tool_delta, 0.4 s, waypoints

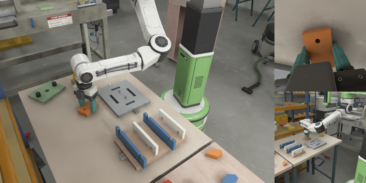R -219 662 744, 0 100 0, -89 0 45, 52. Base. Camera 681, 1 61 79, 100 -1 0

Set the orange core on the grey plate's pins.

R489492446500500473490
